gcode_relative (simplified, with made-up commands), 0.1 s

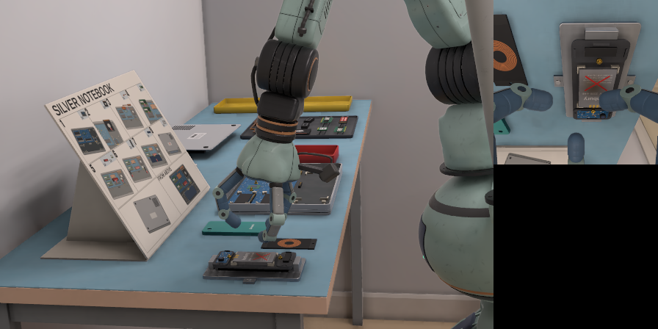R 252 333 53, 23 3 -97, 36 93 12, 50, tips 0 -33 134, 28 17 134, -28 17 134. Base. Camera -124 1361 435, 34 -91 -24, -94 -34 -5

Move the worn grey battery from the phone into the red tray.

G91 G1 X1.3 Y2.5 Z-0.8 A0.1 B-0.2 C0.0 S50.0
